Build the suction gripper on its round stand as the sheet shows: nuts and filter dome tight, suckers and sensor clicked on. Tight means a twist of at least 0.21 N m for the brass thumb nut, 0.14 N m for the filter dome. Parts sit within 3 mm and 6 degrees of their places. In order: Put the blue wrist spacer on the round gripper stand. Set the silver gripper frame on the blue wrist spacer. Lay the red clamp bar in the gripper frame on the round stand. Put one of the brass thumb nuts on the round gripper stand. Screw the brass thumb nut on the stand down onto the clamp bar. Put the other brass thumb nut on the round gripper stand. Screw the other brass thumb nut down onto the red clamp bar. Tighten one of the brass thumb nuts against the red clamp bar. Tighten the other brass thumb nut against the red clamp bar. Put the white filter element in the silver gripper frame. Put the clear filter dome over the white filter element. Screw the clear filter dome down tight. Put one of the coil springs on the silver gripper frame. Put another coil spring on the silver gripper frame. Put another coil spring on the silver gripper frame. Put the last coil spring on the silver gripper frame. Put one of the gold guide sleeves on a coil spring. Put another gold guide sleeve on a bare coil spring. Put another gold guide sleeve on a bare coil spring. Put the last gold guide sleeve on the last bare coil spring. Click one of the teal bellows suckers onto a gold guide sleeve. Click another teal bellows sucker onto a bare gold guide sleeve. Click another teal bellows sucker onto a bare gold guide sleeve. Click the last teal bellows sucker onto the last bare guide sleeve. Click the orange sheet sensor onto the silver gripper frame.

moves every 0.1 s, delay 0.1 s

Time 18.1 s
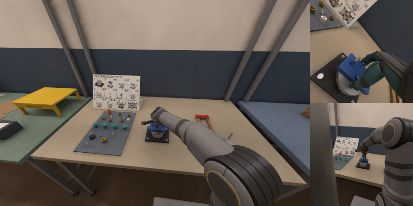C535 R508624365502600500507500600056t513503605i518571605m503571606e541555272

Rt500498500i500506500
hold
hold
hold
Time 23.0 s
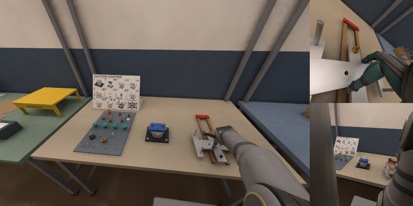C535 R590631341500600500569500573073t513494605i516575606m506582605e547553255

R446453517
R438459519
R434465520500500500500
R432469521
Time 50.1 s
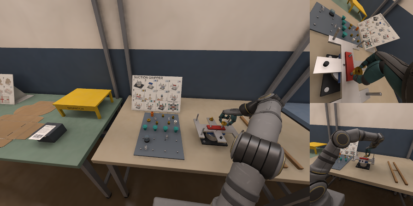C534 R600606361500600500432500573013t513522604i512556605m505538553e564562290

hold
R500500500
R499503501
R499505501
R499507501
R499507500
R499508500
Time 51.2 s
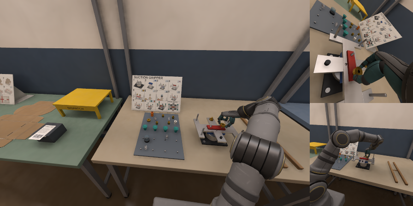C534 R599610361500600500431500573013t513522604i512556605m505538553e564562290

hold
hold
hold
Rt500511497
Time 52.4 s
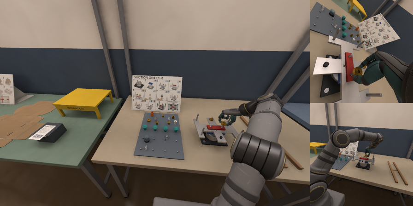C534 R599606361500600500431500573014t512521604i513557605m505538553e564562290

hold
R500500501t501508498i501492498m500500501
R500502501t501512497i502487496
R500505501
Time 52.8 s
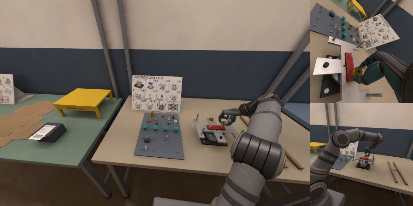C534 R599606361499600500431499573013t512521604i513557605m505538553e564562290

R500506500t501514496i502486496m500500499
R500506500
R500504500
R500503500
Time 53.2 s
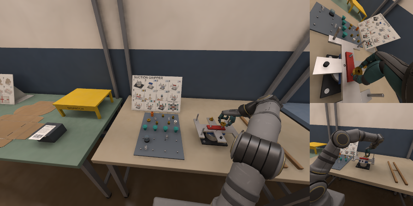C534 R599608361499600500432499573013t512522604i513556605m505538553e564562290

R500502500
R500500500
hold
hold
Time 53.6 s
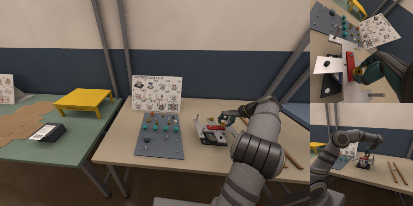C534 R599609361499600500431499573013t512522604i513556605m505537553e564562290

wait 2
R500499501
hold
Rt502512497i501488497
Rt502510498i501490498
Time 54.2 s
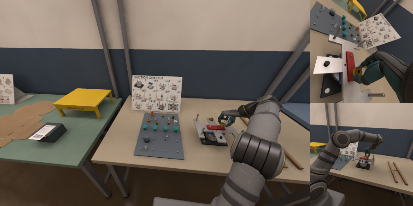C534 R599608361499600500431499573013t512522604i513556605m505537553e564562290

R500498500t502509498i501491498
R500496500t500509498
R500494500t500509498i501492498
R500493500t500508498
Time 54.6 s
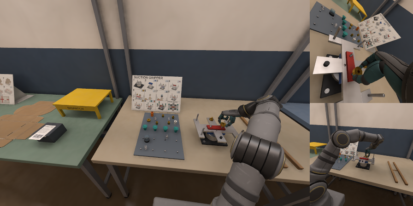C534 R599608361499600500431499573013t514521604i513556605m505537553e564562290

R500494500i501493498
hold
Rm500500501
hold
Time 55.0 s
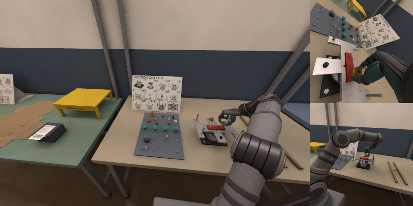C534 R599606361499600500431499573013t513521604i513557605m505537553e564562290

Rt500507499
hold
hold
R501501500t500512497i502489497
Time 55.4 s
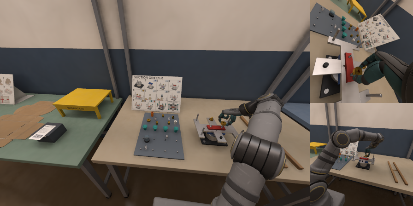C534 R599606361499600500431499573014t513521604i513557605m505537553e564562290

R501503500t500514496i502487496
R502505499i502486496
R501505499m500500499
R501505500
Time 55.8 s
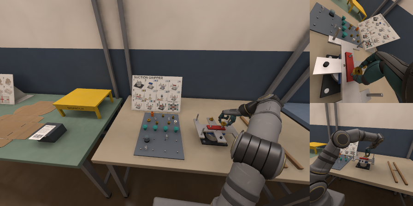C534 R600607361499600500431499573013t513522604i513556605m505537554e564562290

hold
R500503500
R500502500
R500503500
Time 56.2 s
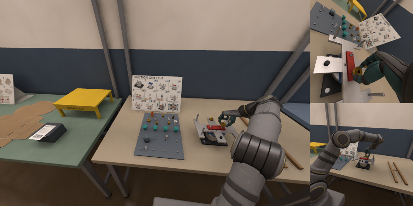C534 R600608361499600500432499573013t513522604i513556605m505537553e564562290

hold
R500503500
R500504500
R500506500
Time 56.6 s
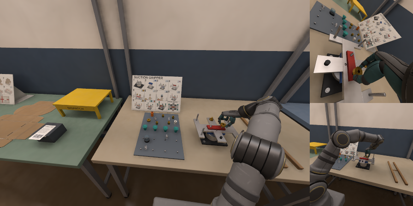C534 R600609361499600500431499573013t513522604i513556605m505537553e564562290

R500506500
hold
hold
hold
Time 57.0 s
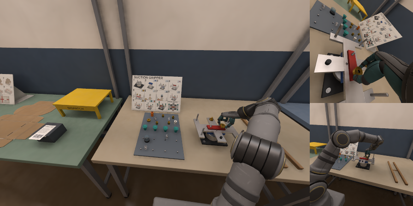C534 R600611361499600500431499573013t513522604i513556605m505537553e564562290

R501501501500523500500
R501501501500546500500
R501501500500567500500
R501501500500571500500t501510498i501490498
R501501500501554500500t500504499i500497499
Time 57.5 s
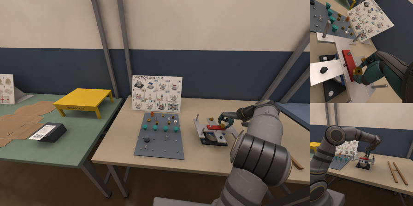C534 R600611361499600500461500592013t513521604i513556605m505537553e558557284

Rt500499500i500501500
R501501501501513500500t500499500i500501500
Rt500498500i500502500
Rt500498500i500502500
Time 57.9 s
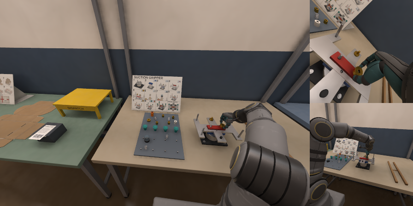C534 R600611361499600501505499600015t512520604i513558605m505537553e552553276

Rt500497500i500503500
R500499500t501498500
Rm500500502
Ri500501500m500499505
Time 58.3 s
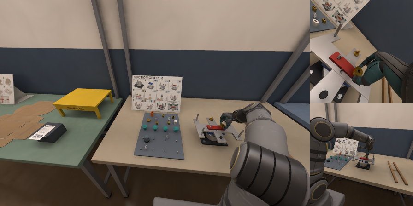C534 R600611361499600501507499600019t512518604i513560605m505537553e551553276

Rm500500505
R500499498499500499500m500500505
R500498495m500500505
R504498492
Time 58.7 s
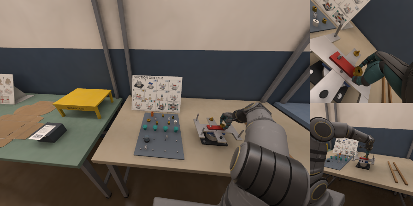C534 R600611361500600501507499600020t513517604i513562605m505537558e551553275

R509499491m500500503
R511500488
R509500485
R504500483
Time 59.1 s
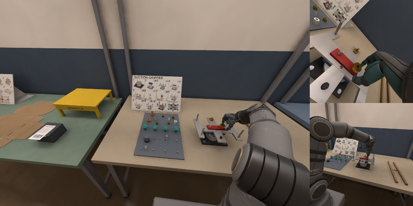C534 R602611358500600500507500600021t513517604i512565606m505537562e551552274

R497500483
R490500485i501494499
R485500489i502492499
R481499496
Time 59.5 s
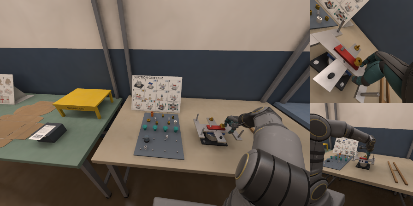C534 R602611353500600501508499600022t513517604i511566605m505537562e550551270

R477499504i503491500
R478499512
R486501517i501502501
R496502519i500505501
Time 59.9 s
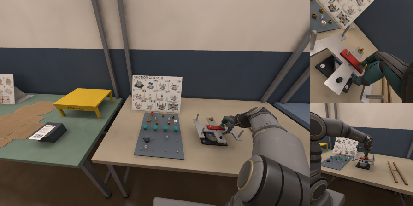C533 R597610353500600500508500600016t513517604i514554604m505537562e549551267

R503501519i499508501
R510501516i499511502
R516501512i498513502
R521501505i498514502
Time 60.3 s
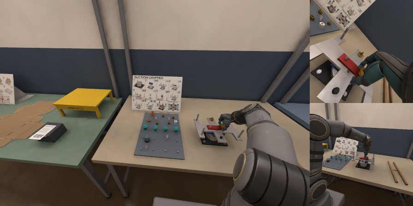C534 R596611358500600500507500600016t513517604i515553604m505537562e550551271

R521501497i498508500
R516500491i498503500
R510499486i499498499
R504500484i500496500
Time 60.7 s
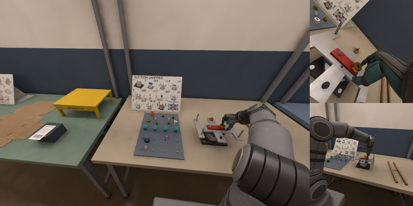C534 R602611358500600500507500600023t513517604i513567606m505537562e551552274

R498500484i501495499
R491500486i501493500
R485500489i502491499
R480500496i503490500
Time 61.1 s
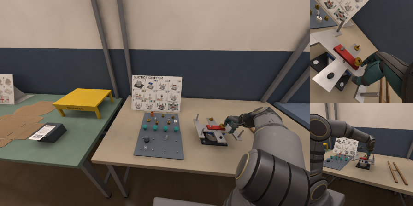C534 R602611353500600501508499600024t513517604i511569605m505537562e551551270

R477500503i503489499
R476500512
R484501517
R496502519i500504501
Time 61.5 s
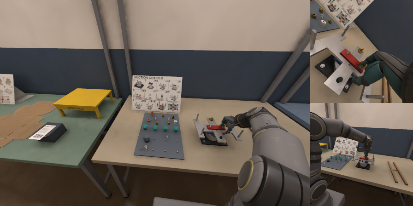C533 R597611353500600500508500600016t513517604i514554604m506537562e549551267

R503501519i500507502
R510501516i499510502
R516501512i498512502
R521501504i498513502
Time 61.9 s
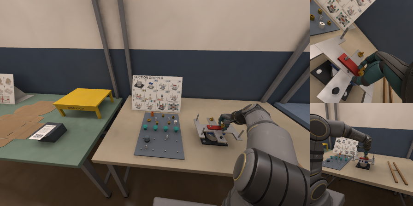C534 R596611358500600500507500600017t513517604i515555604m505537562e550551271

R522500497i498509501
R517500490i498503500
R510500486
R503500484i500496499
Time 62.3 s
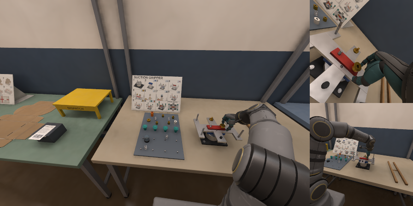C534 R602611358500600500507500600022t513517604i513567606m505537562e552552274

R497500484
R491500486i501493499
R485500490i501491500
R481500496i503490500
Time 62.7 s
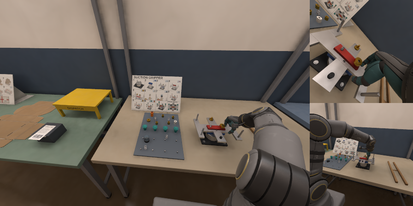C534 R602611353500600501508499600024t513517604i511569605m505537562e551551270

R477500503i503490500
R477500512i502494499
R485501517i501502500
R496501519i500505501
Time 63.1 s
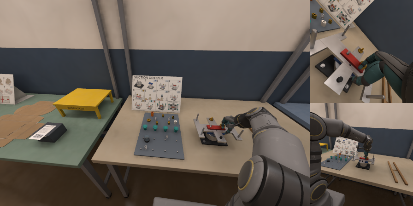C533 R597611353500600501508499600016t513517604i514554604m506537562e549551267

R503501519i500507502
R510501516i499510502
R516501512i498513502
R521501505i498514502
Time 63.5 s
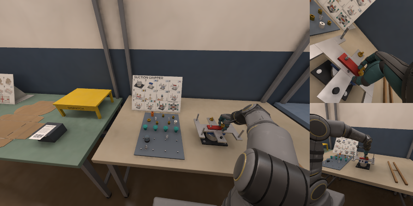C534 R596611358500600500507500600016t513517604i515555604m505537562e550551271

R522501497i498510501
R517500491i498504500
R510500486i499499500
R503500484i500495499
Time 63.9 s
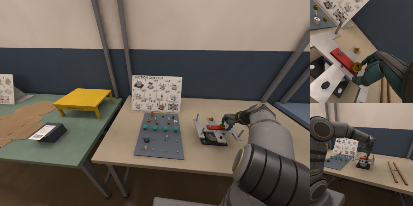C534 R602611358500600500507500600023t513517604i513568606m505537562e552552274

R497500483
R491500486i501494499
R485500489i501491499
R480500496i503490500
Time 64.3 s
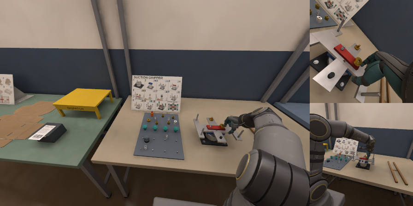C534 R602611353500600501508499600024t513517604i511569605m505537562e551551270

R477500504i503490500
R477500512
R487501517i501502501
R496501519i500505501
